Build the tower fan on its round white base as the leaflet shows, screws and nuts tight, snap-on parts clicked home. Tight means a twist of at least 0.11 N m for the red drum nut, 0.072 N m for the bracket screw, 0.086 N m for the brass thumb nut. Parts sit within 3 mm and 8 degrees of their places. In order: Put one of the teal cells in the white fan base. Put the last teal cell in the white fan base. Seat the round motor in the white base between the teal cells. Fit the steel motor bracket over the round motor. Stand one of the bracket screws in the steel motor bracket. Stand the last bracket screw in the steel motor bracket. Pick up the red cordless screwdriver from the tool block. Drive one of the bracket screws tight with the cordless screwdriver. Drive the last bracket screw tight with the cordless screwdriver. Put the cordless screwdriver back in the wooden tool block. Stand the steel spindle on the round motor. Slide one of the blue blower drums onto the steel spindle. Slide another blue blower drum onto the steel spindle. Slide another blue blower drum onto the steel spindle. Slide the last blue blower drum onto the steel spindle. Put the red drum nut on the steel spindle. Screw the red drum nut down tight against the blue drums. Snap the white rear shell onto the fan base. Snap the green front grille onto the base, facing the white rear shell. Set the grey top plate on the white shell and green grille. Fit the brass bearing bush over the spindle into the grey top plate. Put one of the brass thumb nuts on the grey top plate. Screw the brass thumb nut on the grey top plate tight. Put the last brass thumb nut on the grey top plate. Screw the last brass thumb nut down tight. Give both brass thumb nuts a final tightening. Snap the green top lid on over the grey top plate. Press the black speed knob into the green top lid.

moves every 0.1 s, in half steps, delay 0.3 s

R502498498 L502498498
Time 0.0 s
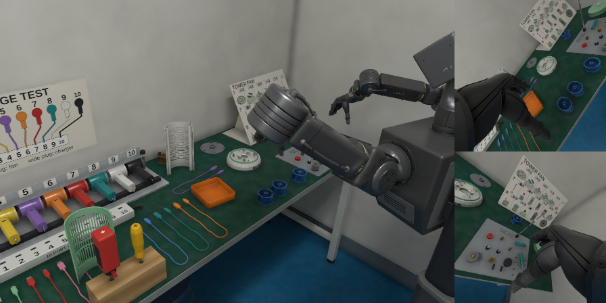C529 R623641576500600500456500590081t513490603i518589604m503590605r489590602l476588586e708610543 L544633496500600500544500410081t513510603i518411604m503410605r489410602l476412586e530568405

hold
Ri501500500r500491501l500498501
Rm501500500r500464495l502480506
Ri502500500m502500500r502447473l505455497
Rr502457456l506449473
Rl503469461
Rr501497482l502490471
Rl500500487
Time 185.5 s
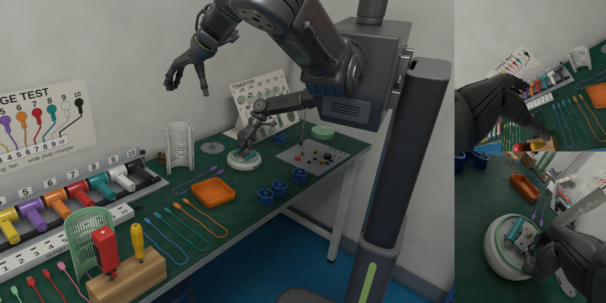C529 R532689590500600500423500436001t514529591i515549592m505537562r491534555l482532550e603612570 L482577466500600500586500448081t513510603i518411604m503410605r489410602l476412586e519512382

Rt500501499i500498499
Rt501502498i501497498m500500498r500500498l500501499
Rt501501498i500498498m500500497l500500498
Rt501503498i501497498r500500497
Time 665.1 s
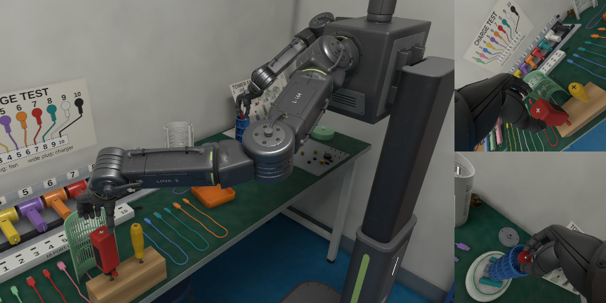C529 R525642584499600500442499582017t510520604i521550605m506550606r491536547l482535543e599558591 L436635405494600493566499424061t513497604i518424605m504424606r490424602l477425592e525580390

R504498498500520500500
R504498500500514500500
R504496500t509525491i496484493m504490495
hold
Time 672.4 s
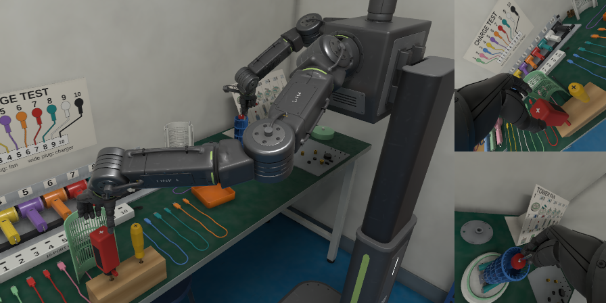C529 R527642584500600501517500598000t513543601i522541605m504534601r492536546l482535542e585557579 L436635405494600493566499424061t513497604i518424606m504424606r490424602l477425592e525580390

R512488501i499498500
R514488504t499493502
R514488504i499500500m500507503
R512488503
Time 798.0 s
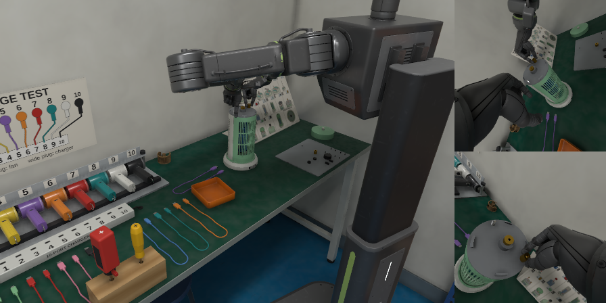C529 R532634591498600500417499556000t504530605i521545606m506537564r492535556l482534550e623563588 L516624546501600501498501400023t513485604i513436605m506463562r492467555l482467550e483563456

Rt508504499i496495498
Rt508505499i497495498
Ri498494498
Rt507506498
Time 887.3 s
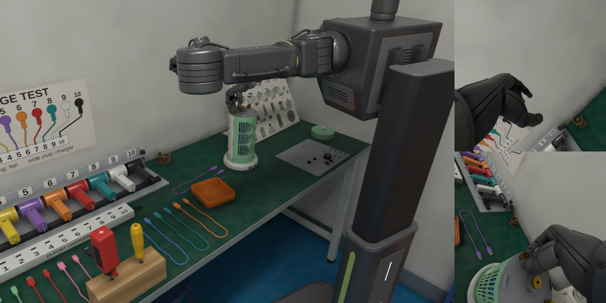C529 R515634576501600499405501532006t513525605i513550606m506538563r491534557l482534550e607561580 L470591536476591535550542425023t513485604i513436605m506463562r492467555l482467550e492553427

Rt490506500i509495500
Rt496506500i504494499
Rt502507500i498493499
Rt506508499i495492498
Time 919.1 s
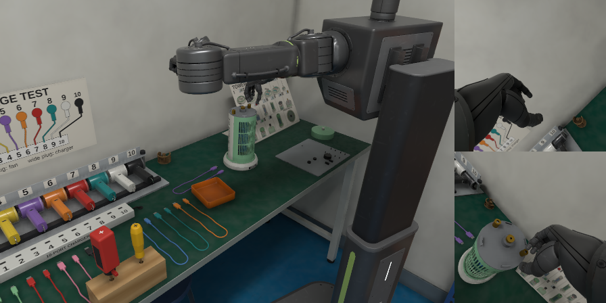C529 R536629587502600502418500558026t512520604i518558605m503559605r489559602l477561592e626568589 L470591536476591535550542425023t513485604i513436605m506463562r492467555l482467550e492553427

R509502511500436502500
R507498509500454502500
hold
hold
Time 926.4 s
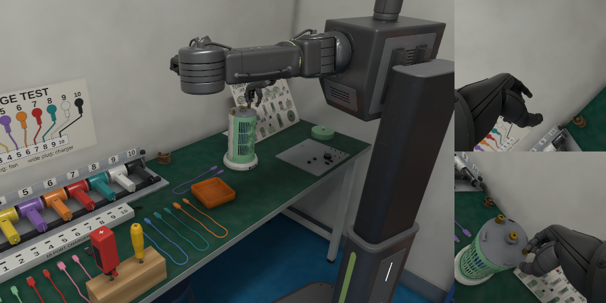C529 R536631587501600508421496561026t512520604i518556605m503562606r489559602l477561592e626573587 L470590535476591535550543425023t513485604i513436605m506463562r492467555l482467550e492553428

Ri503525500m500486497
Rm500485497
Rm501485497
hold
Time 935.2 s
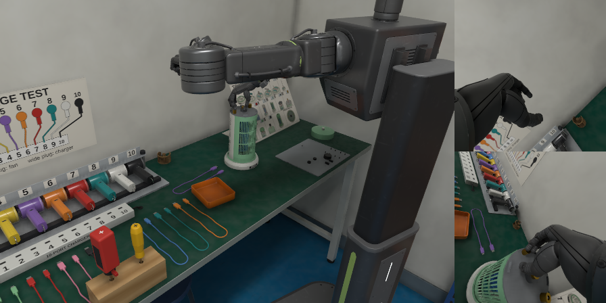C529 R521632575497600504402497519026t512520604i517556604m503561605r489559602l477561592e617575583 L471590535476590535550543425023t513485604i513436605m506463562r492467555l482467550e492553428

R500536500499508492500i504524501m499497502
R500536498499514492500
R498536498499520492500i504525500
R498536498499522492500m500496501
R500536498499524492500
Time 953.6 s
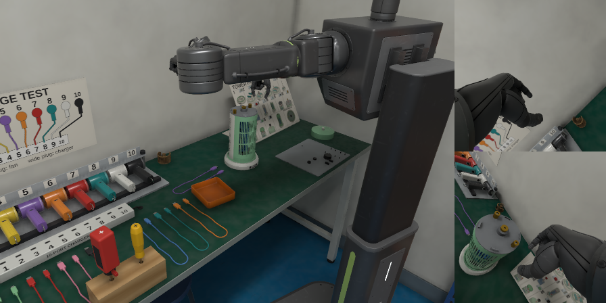C529 R546625596499600500410499543024t512514605i512565606m506537562r492534555l482532550e640572591 L470591536476591535550542425023t513485604i513436605m506463562r492467555l482467550e492553427

R633502582500532500500e606488488
R633500584500532500500e596482485
R631500584500532500500
R629502582500534498500
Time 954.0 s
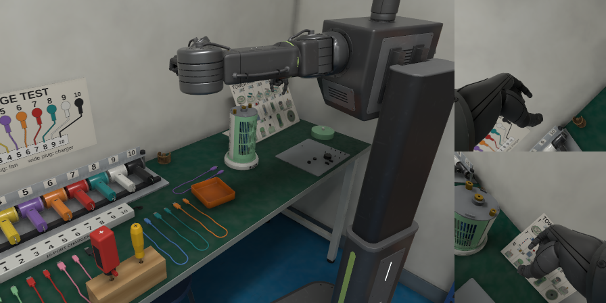C529 R566625609499600500419499559024t512514605i512565606m506537562r492534555l482532550e659571592 L470591536476591535550542425023t513485604i513436605m506463562r492467555l482467550e492553427

R628510579500534498500
R620528575500532498500
R611550569500532500500
R601574562500532500500
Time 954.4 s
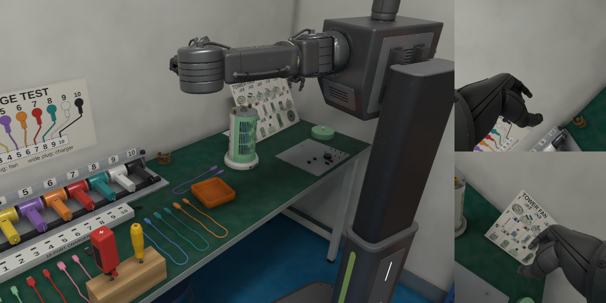C529 R587625623499600500431499573024t512514605i512565606m506537562r492534555l482532550e675568589 L470591536476591535550542425023t513485604i513436605m506463562r492467555l482467550e492553427

R596594558500532500500e518524486
R592606557500534498500
R590610555502534498500
R588610555502532500500
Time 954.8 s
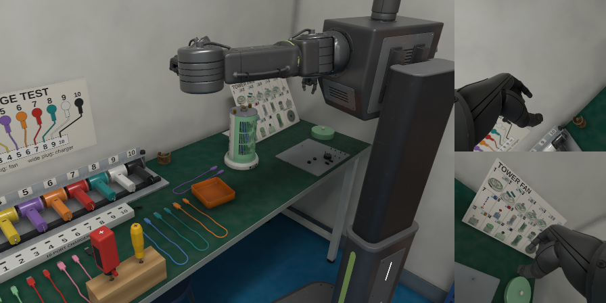C529 R605634634499600500446500584024t512514605i512565606m506537562r492534555l482532550e684569585 L470591536476591535550542425023t513485604i513436605m506463562r492467555l482467550e492553427

R588610553502532500500
R588612553502532500500
R585612550502532498500
R568610540502526498500
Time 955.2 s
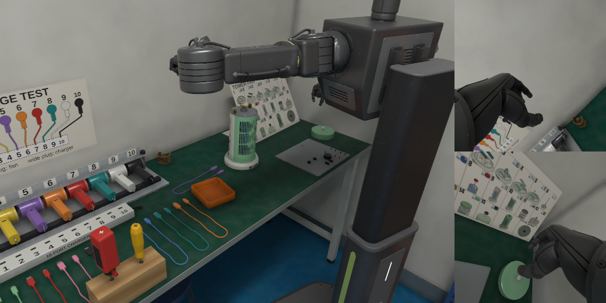C529 R619652644500600499462500593024t512514605i512565606m506537562r492534555l482532550e685575583 L470591536476591535550542425023t513485604i513436605m506463562r492467555l482467550e492553427

R547602528502518498500
R527574513
hold
R504516500502502500500
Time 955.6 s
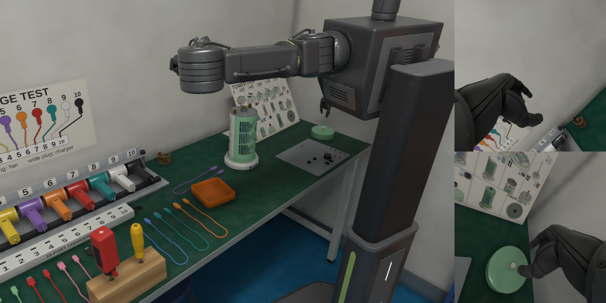C529 R632670652500600500478500597024t512514605i512565606m506537562r492534555l482532550e680583582 L470591536476591535550542425023t513485604i513436605m506463562r492467555l482467550e492553427

Re492500503
hold
hold
hold
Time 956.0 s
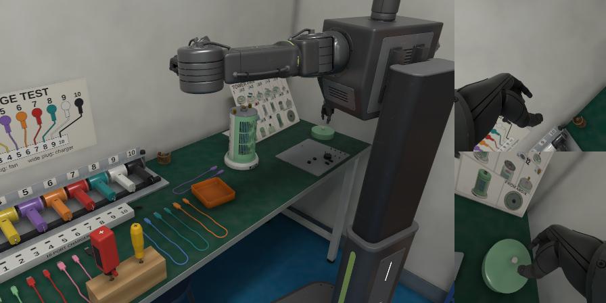C529 R635677653500600500481500598024t512514605i512565606m506537562r492534555l482532550e675589581 L470591536476591535550542425023t513485604i513436605m506463562r492467555l482467550e492553427

hold
R498516496t500505500i500494500
R497532494
R497544494t500501500i500498500
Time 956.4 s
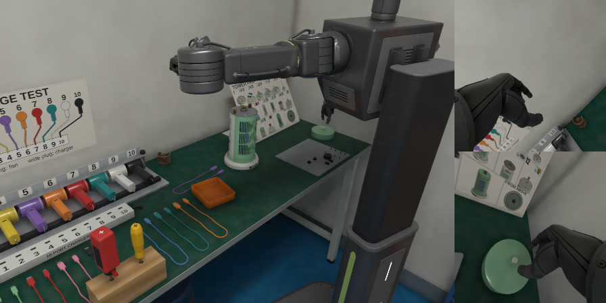C529 R634677653500600500481500598024t512514605i512565606m506537562r492534555l482532550e675588581 L470591536476591535550542425023t513485604i513436605m506463562r492467555l482467550e492553427

R498544496t500506499i501493499m500500499r500500499
R500540498t500502500i500499500m499500500r500500501
R500532496r500500501
R500520498m500500501
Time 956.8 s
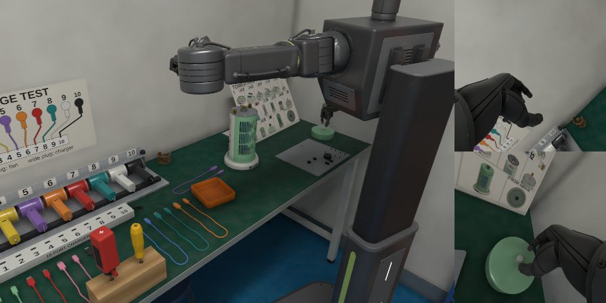C529 R634682653500600500481500598018t512518605i512560606m506537562r492534555l482532550e672591581 L470591536476591535550542425023t513485604i513436605m506463562r492467555l482467550e492553427

hold
hold
Rr500500499
hold
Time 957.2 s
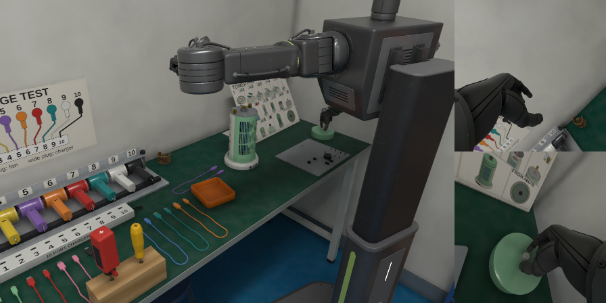C529 R634687653500600500481500598015t512520605i513559606m505537562r492534556l482532550e667595580 L470591536476591535550542425023t513485604i513436605m506463562r492467555l482467550e492553427

hold
R502500496t500506500i500493500
R504500496
R504500496498500500500i501493500
Rt500505500i501492500
Rt500505500i501492500
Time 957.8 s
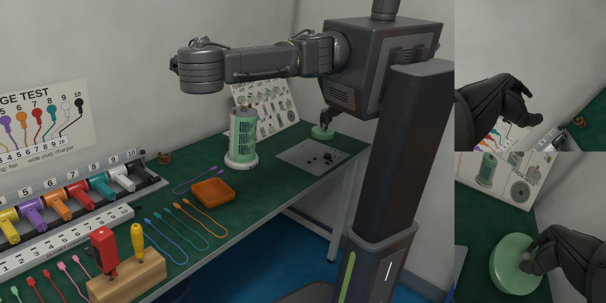C529 R634688653500600500481500598014t513521605i512558606m505537562r492534555l482532550e667595580 L470591536476591535550542425023t513485604i513436605m506463562r492467555l482467550e492553427

Rt500505500i501490499
Rt500502499i501492498
Rt501506498i502488496m500500499
R502498498t501512496i502486495m500500497r500500498l501501498
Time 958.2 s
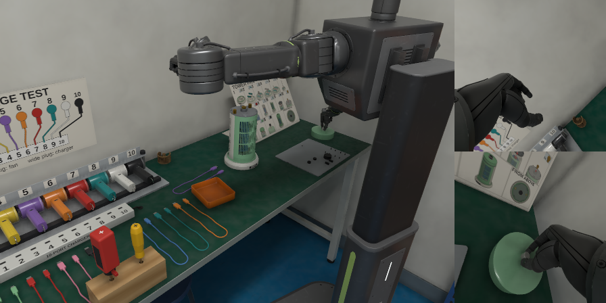C529 R634687653500600500481500598004t512528605i513552607m505537562r492534555l482532550e667595580 L470591536476591535550542425023t513485604i513436605m506463562r492467555l482467550e492553427

Rt502516495i503487495
Ri502489495m500500497r500500497
Rt502515495m500500497l500500498
R500498498t500509498i500493498m500500499r500500499l500500499
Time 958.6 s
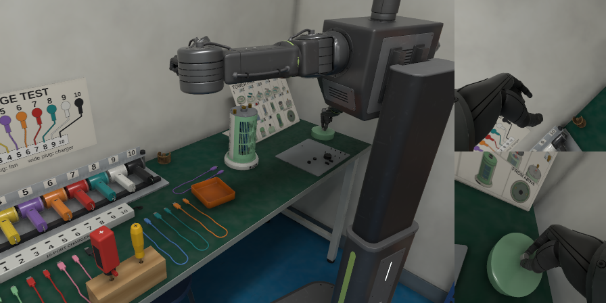C529 R634688653500600499481501598003t513526605i513546606m505537561r492534554l482533549e666595580 L470591536476591535550542425023t513485604i513436605m506463562r492467555l482467550e492553427

Rt500501500i501498500m500500501r500500501l500500501
Rt500498500i501499500m500500502
Rt500497500i501500500
Rt500497500i500501500
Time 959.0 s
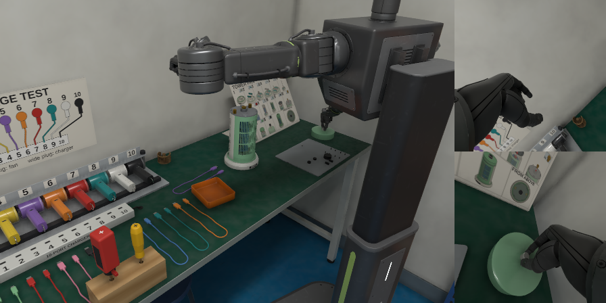C529 R634687653500600500481500598003t513527605i513548607m505537558r492534552l482533547e667595580 L470591536476591535550542425023t513485604i513436605m506463562r492467555l482467550e492553427

Rt500498500i499503500
Rt500494499i498511499m500500501r500500501
Rt500492499i498519498m500500502l500500501
Rt500495500i499514497r500500502
Rt501500500i500505499l500500501
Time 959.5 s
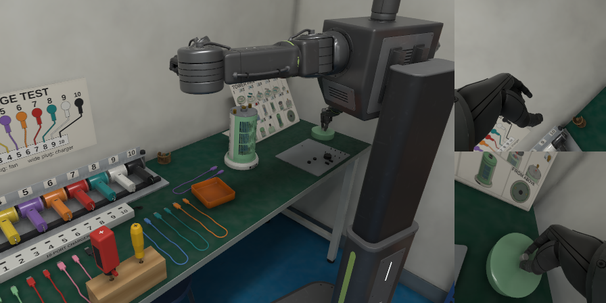C529 R634687653500600499481501598007t512522605i514547607m505537560r492534553l482533548e666595580 L470591536476591535550542425023t513485604i513436605m506463562r492467555l482467550e492553427

Rt500503500i500498500m500500501
Rt500503500i500496501l500500501
Rt500502500
hold
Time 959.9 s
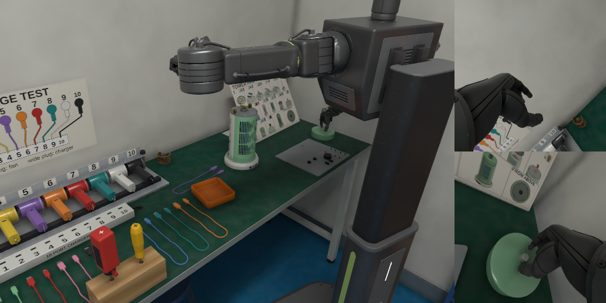C529 R634687653500600499481501598021t512516605i512562604m505537562r492534555l482533549e666595580 L470591536476591535550542425023t513485604i513436605m506463562r492467555l482467550e492553427

R502492498
R500474496
R500456496
R500442496
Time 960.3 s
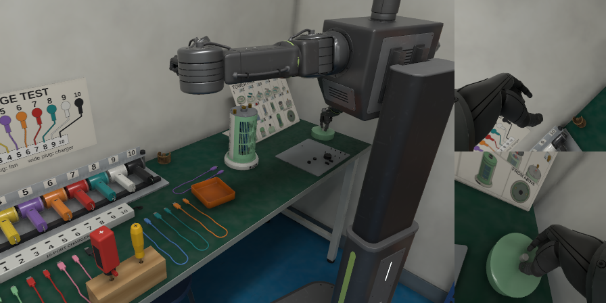C529 R634687653500600499481501598016t513519605i513559605m506537562r492534556l482533550e666595580 L470591536476591535550542425023t513485604i513436605m506463562r492467555l482467550e492553427

R502444496
R502460496
hold
hold
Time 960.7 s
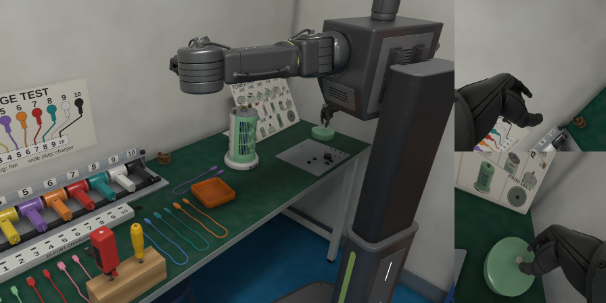C529 R634681653500600500481500598016t513520605i513559606m506537562r492534556l482533550e672592581 L470591536476591535550542425023t513485604i513436605m506463562r492467555l482467550e492553427

hold
hold
hold
hold
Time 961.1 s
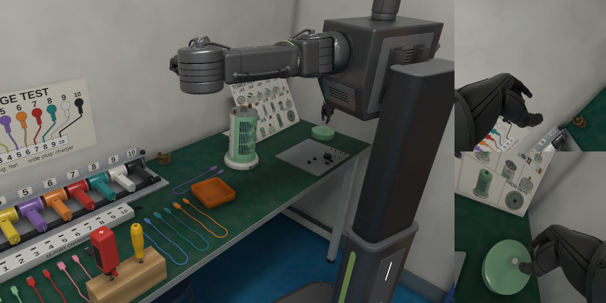C529 R634677653500600500481500598016t513520605i513559606m506537562r492534556l482533550e675589581 L470591536476591535550542425023t513485604i513436605m506463562r492467555l482467550e492553427

hold
R500498498
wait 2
R499480494502502500500
R499468492
R499484490
R501512492
R500522496
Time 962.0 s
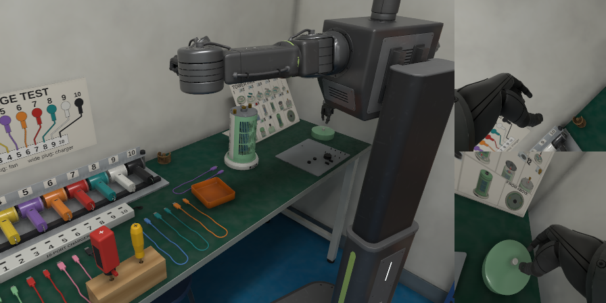C529 R634677652500600500481500598016t513520605i513559606m506537562r492534556l482533550e676588581 L470591536476591535550542425023t513485604i513436605m506463562r492467555l482467550e492553427

R500516498
hold
hold
hold
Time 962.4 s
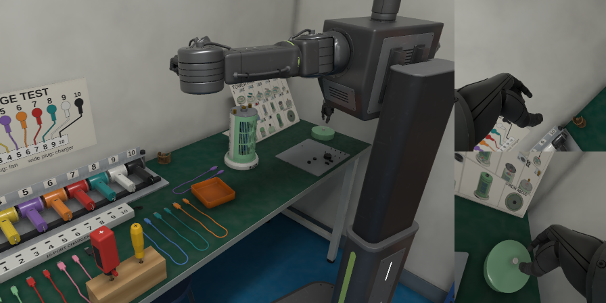C529 R634676651500600500482500598016t513520605i513559606m506537562r492534556l482533550e677589581 L470591536476591535550542425023t513485604i513436605m506463562r492467555l482467550e492553427

R502516498
R502532498
R502544498500498500500
R502546498
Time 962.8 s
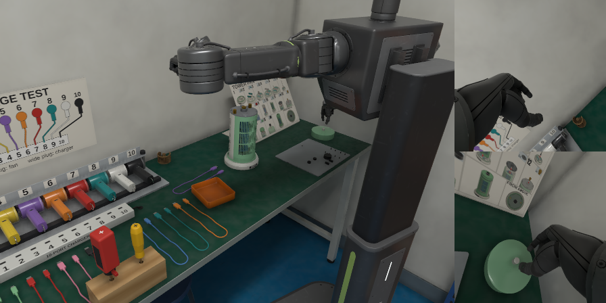C529 R633677652500600500482500598016t513520605i513559606m506537562r492534556l482533550e676589581 L470591536476591535550542425023t513485604i513436605m506463562r492467555l482467550e492553427

R502540498
R502532498
R502520498
hold
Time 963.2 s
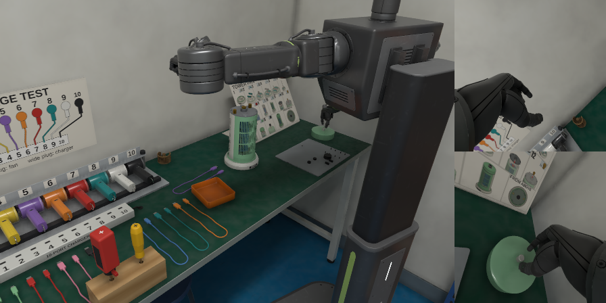C529 R634683652500600500481500598016t513520605i513559606m506537562r492534556l482533550e672593580 L470591536476591535550542425023t513485604i513436605m506463562r492467555l482467550e492553427

hold
hold
hold
Rt500505500i500494500
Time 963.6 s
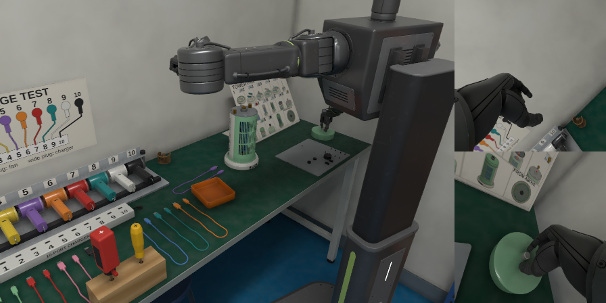C529 R634688652500600500481500598016t513520605i513559606m506537562r492534556l482533550e668596579 L470591536476591535550542425023t513485604i513436605m506463562r492467555l482467550e492553427

hold
Rt500505500i501494500
Rt500505500i501493500
Rt500505500i501494500
Rt500505500i501493500
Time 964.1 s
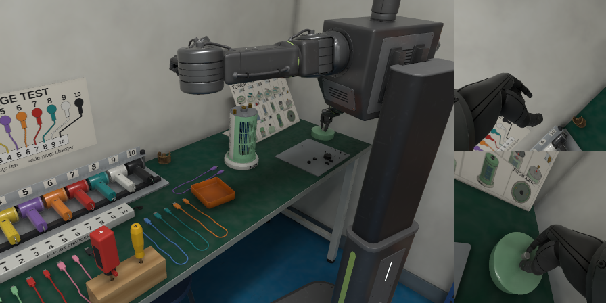C529 R634688652500600500481500598009t513524605i513554606m506537562r492534556l482533550e668596579 L470591536476591535550542425023t513485604i513436605m506463562r492467555l482467550e492553427

Rt500505500i500498499
Rt500504498i501492497
Rt501508497i502488496m500500498r500500498l500500498
Rt501512495i503484494m500500497
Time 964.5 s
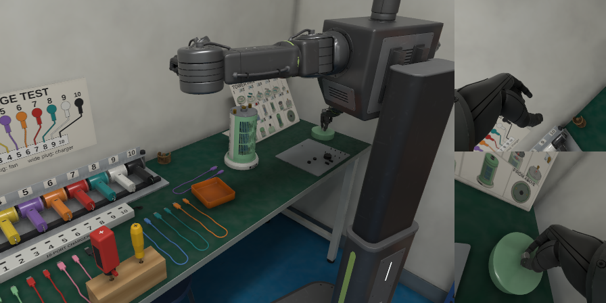C529 R634687652500600500481500598004t513528605i513551607m506537562r492534556l482533550e668596579 L470591536476591535550542425023t513485604i513436605m506463562r492467555l482467550e492553427

Ri502485495r500500497l501500498
Ri502486495m500500497l501501498
Rt501509498i501490497r500500498
Rt501506498i501494498m500500497r500500498l500500498
Rr500500498l500500498
Rt501506498i501493498m500500498r500501498
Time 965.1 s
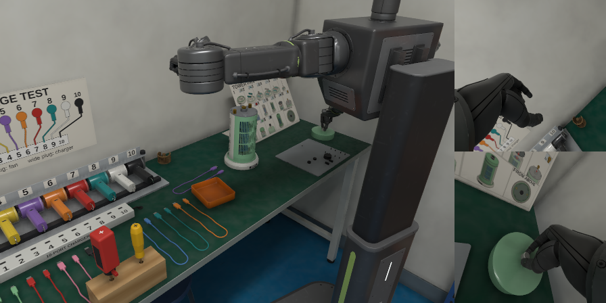C529 R634688652500600500481500598003t513528604i513549606m506537558r492534552l483534547e668596579 L470591536476591535550542425023t513485604i513436605m506463562r492467555l482467550e492553427

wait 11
R502484498
R502464498
R502436498e543456513
R500422498
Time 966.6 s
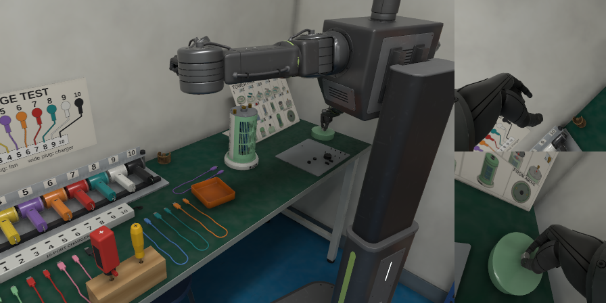C529 R634688652500600500481500598003t513527604i513549606m506537556r492534550l482534545e668596579 L470591536476591535550542425023t513485604i513436605m506463562r492467555l482467550e492553427

R502436496t500507499
Rt501509498i502491497
R500484496t501510497i502490497m500500499r499501499l500500499
Rt501511496i502489496m500500498l500501499
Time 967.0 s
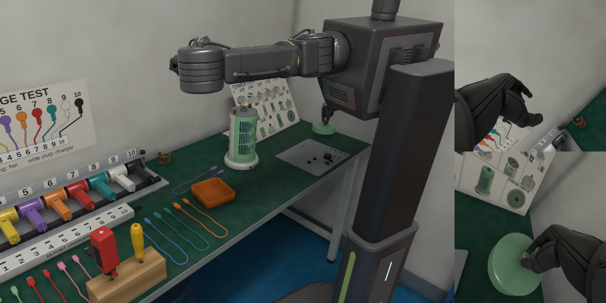C529 R634678652500600501481499598003t513527604i513549606m506537556r492534550l482534545e674590581 L470591536476591535550542425023t513485604i513436605m506463562r492467555l482467550e492553427

Rt501512496i501488496r500501498l500501499
Rt501513496i502486495r500501498l500501499
R489476491500496500500i502487495m500500499
R467440476500490500500l500500499
